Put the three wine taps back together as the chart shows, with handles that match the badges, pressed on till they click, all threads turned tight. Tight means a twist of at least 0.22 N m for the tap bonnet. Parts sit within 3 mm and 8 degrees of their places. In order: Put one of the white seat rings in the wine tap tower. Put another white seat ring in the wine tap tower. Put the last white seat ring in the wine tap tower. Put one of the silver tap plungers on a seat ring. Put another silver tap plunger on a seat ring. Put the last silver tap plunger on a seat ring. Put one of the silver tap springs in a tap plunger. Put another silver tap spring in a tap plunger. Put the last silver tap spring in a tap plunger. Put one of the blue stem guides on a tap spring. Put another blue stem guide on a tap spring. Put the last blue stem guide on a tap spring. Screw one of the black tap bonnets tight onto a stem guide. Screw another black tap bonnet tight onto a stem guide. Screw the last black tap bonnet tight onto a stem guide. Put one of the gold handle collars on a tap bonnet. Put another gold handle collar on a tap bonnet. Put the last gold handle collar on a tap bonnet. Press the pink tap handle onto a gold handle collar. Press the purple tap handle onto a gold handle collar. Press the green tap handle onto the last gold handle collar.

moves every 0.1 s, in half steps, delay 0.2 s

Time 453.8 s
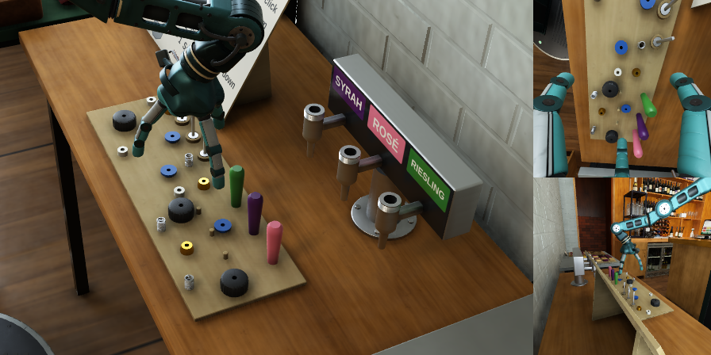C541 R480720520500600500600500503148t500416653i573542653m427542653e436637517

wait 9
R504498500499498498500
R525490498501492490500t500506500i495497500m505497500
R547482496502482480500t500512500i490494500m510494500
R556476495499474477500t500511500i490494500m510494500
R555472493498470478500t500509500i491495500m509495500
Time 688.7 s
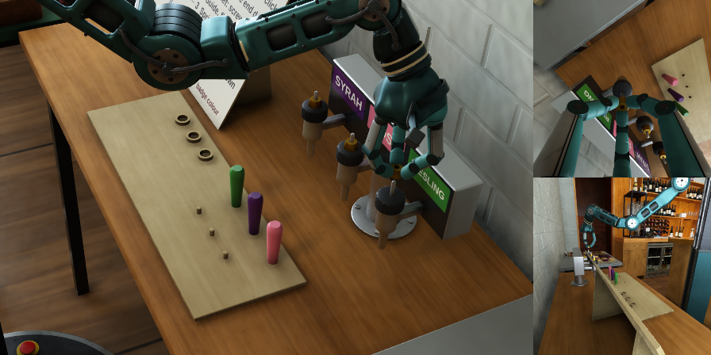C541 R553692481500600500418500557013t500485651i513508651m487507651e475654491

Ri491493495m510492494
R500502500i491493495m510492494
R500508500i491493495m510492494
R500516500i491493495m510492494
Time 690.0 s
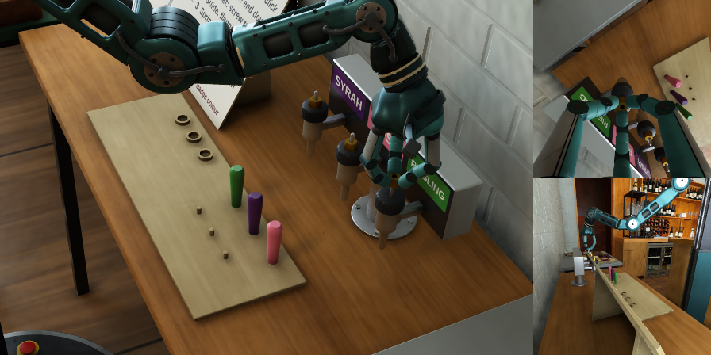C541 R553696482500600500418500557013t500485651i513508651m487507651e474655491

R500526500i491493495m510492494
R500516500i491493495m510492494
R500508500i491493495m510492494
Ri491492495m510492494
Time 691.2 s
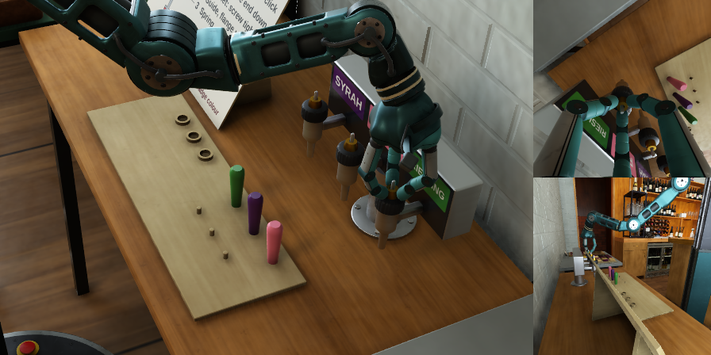C541 R553701482500600500418500557017t500484652i515508652m486508652e473656491

R464468488t500494500i505503500m494503500
R432468486t500490501i508505501m491505501
R404476488i508504501m492505501
R392492498
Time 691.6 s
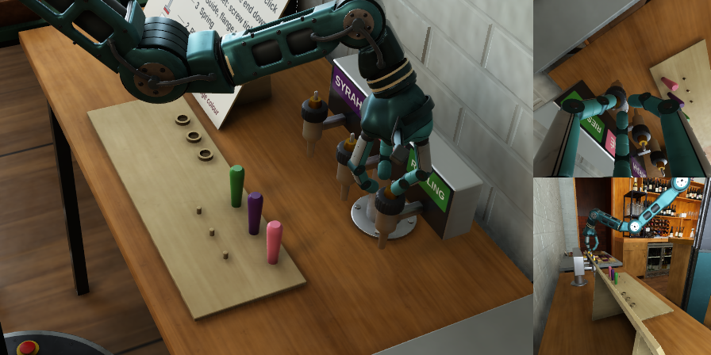C541 R545696480501600500418501557028t500477652i519511652m481511652e468661490

R390508511501502502500
R398532527t500499500
R412552537
R435576536
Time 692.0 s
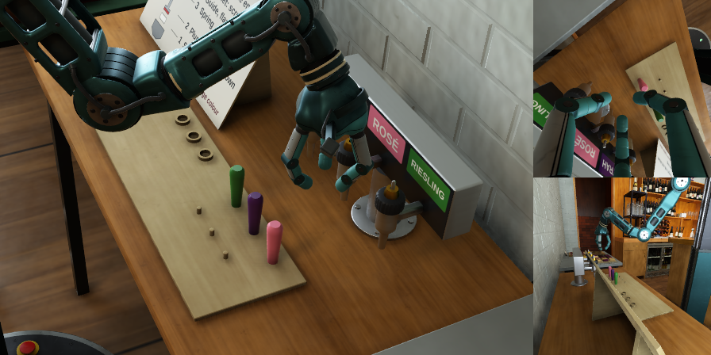C541 R523697482501600500418501558039t500473652i524514652m476514652e451673491

R457588530
R479580518
R494560506
R500534500
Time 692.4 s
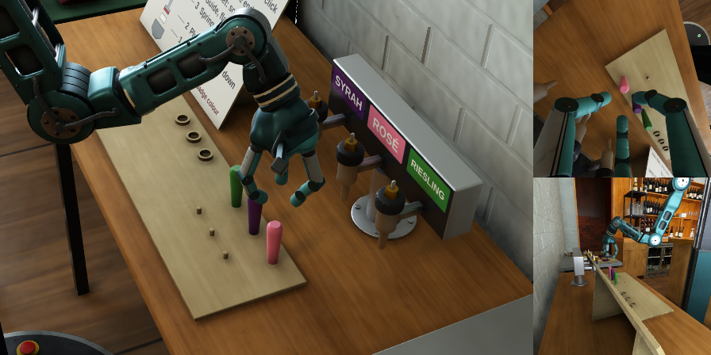C541 R513714488500600500418500558039t500472652i524514652m476514652e437679493

R500514500
R500504500
hold
hold
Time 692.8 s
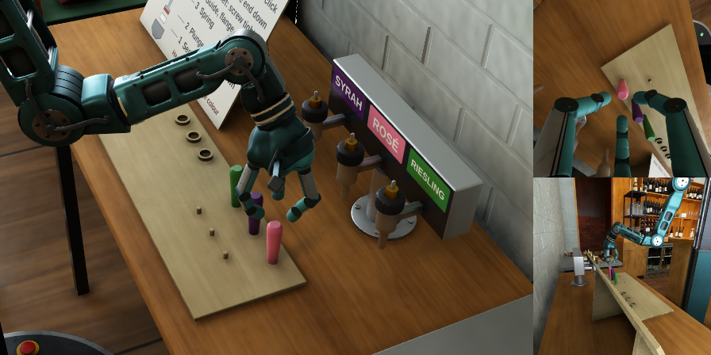C541 R513718488500600500418500558039t500472652i524514652m476514652e435680493

R500522500
R500544500
R500552500
R500544500
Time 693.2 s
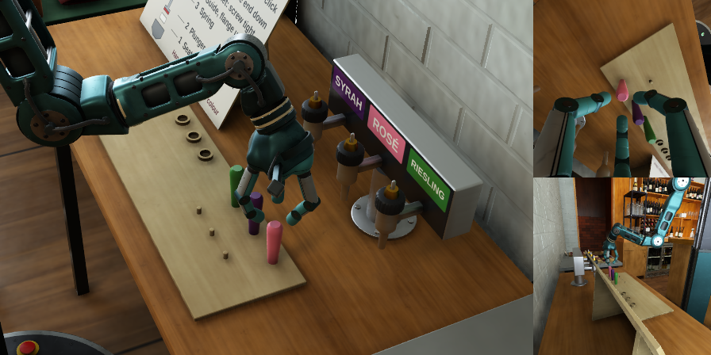C541 R513723488500600500418500558039t500472652i524514652m476514652e434680493

R500530500
R500518500
hold
R500502500
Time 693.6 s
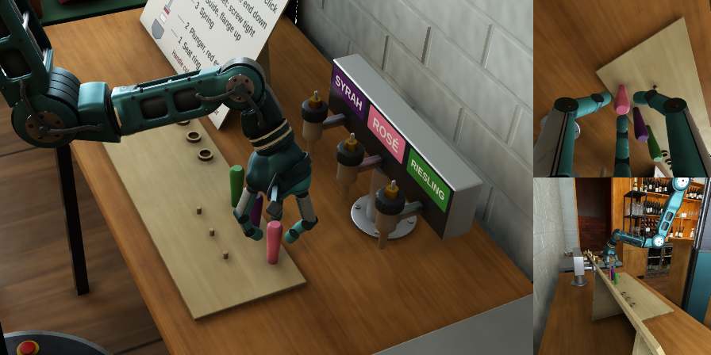C541 R513730488500600500418500558039t500472652i524514652m476514652e433680492

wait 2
Rt500504500i496498500m505497500
Rt500510500i491495500m509495500
Rt500511500i491495500m509495500
Rt500505498i492496497m508495497
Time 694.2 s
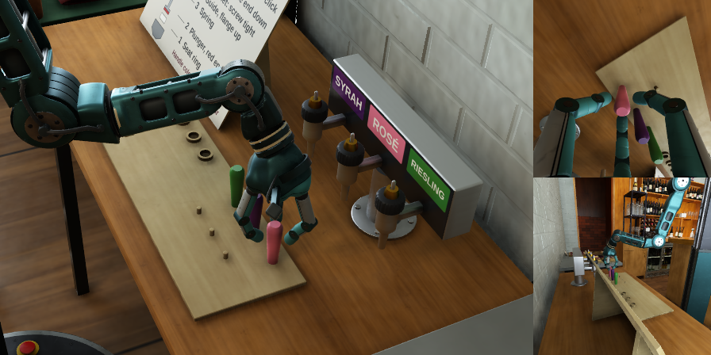C541 R513730488500600500418500558031t500476652i521512652m480512653e433680492

Rt500499500i499499500m501500500
Rt500508496i489494494m512493494
Rt500519492i478487487m523487487
Rt500526486i469482477m531482476
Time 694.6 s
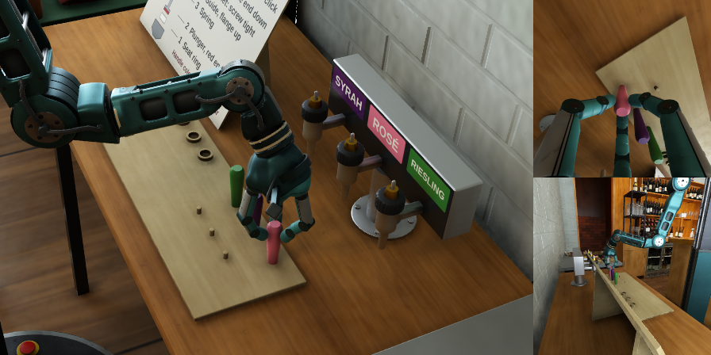C541 R513730488500600500418500558021t500481651i516509652m484509652e433680492

hold
Rm530483477
hold
Rm530483478
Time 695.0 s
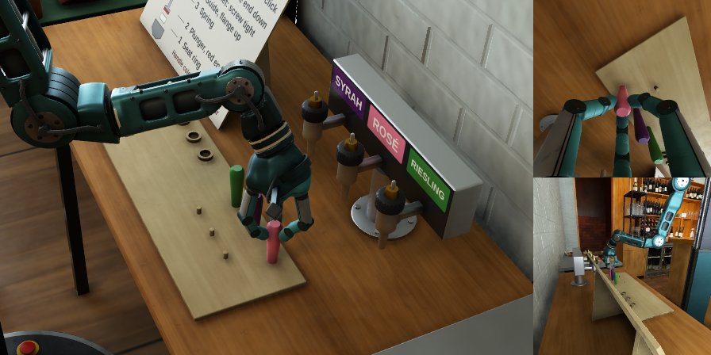C541 R513730488500600500418500558018t500483651i515509651m485508651e433680492

hold
R500484500
R500456500
R504426502
R508402505
R514390510
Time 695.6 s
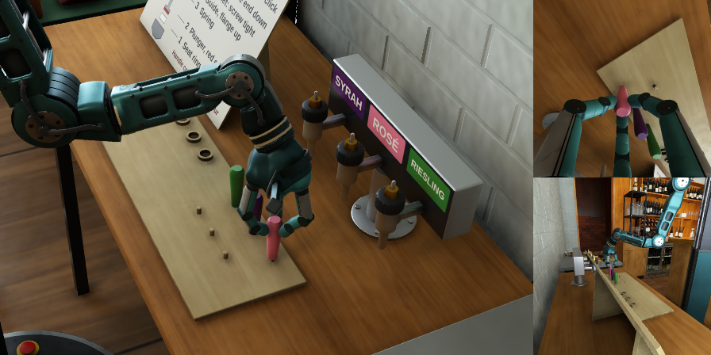C541 R513724488500600500418500558018t500483651i515509651m485508651e434680493

R522390517
R535396525
R547400532
R553406538
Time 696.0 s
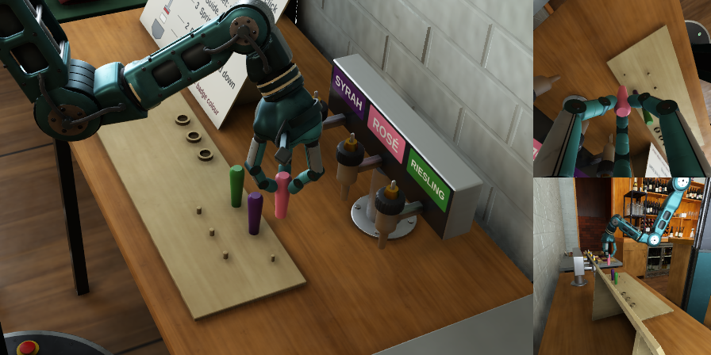C541 R516702491501600500418500558018t500483651i515509651m485508651e447675495

R560412542
R566422548500498500500
R573432551
R564458545
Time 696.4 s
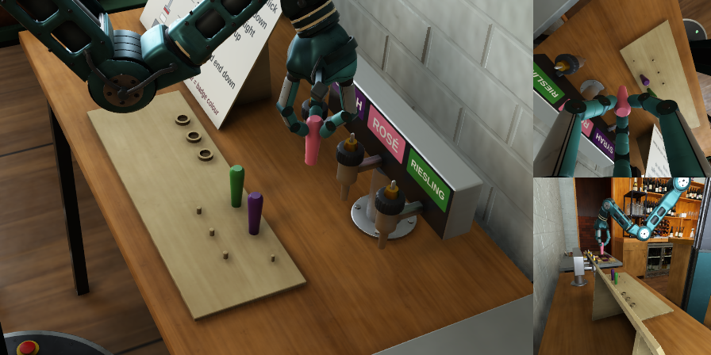C541 R528682499500600500418500557018t500483651i515509651m485508651e465663501

R544496531500500500500
R522518517
R506516506
R500506500m530484478
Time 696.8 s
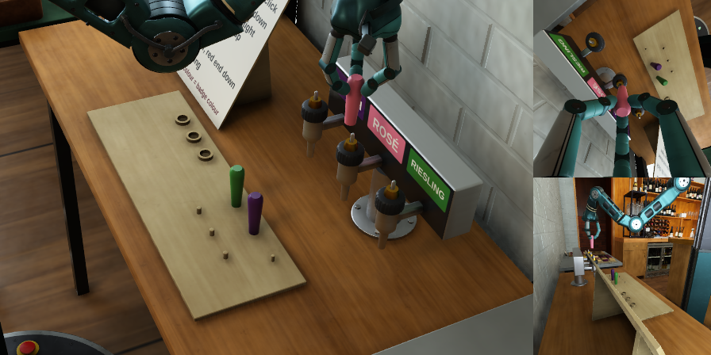C541 R540677507499600500418499557018t500483651i515509651m485508651e472655505

hold
hold
R500512500m530484478
R500522500m530484478
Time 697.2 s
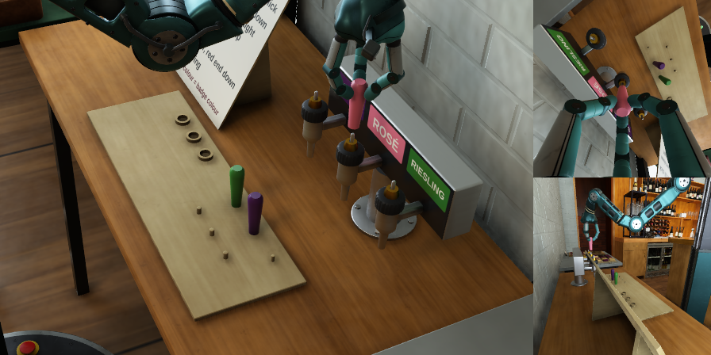C541 R540678507500600500418500557018t500483651i515509651m485508651e472656505

R500524500i470483478m530484478
R500516500m530484478
R500508500m530484478
Rm530484478
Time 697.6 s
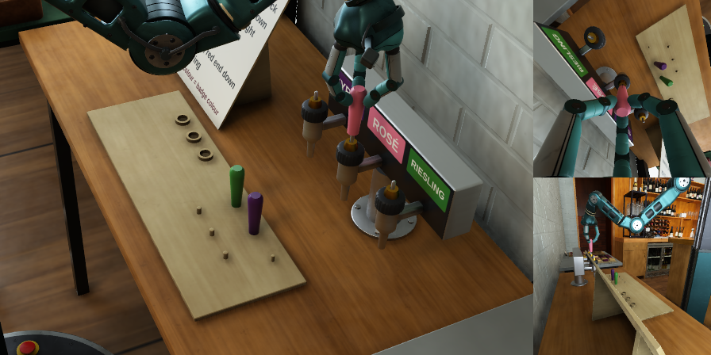C541 R540682507500600500418500557018t500483651i515509651m485508651e470657505

Rm530485478
Rm530485478
R500502500t500528483i465481473m534482473
R500508500t500531479i462479467m538480467
R500514500t500532478i461478465m539479466
R500516500i461478465m539479466
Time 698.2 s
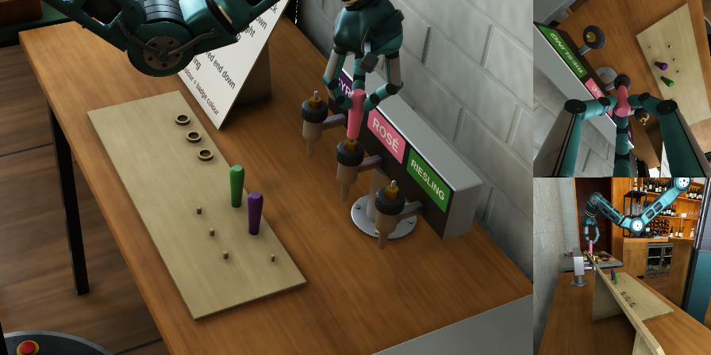C541 R541683508500600500418500557018t500483651i515509651m486508651e470658504

R500518500i461478465m539479465
R500522500i461478465m539479465
R499528498i461478466m539480466
R500534500i461479466m539480466
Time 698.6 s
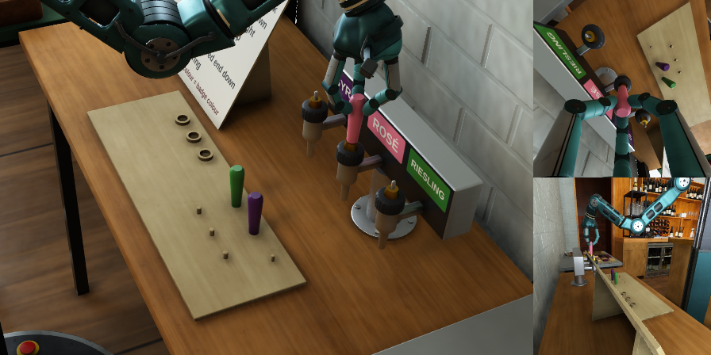C541 R541685508501600500418501557017t500484651i515509651m486508651e469658504

R500538500
R500538500
R500538500
hold
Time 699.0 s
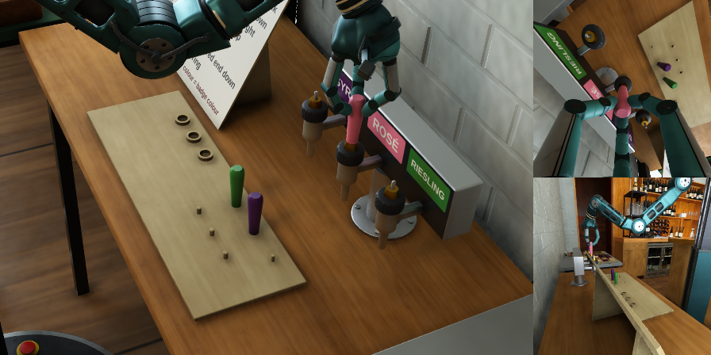C541 R541685507502600500418502557017t500484650i515509650m486508651e469659504

hold
R501526502
R500514500
R502506499
R500500500
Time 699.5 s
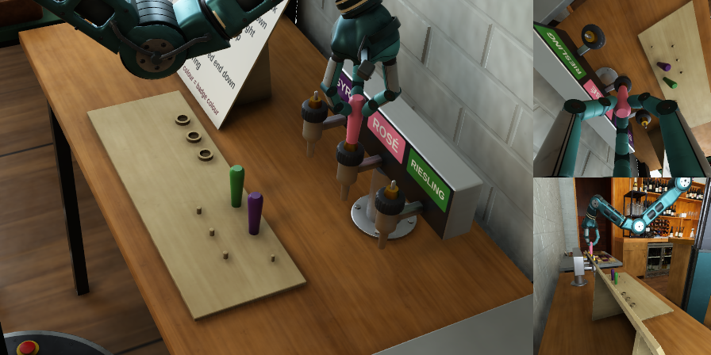C541 R540685507501600500418501557017t500484650i515509650m486508651e469659504

R500498500
R500496500
hold
hold
Rt500517491i478487486m522487486
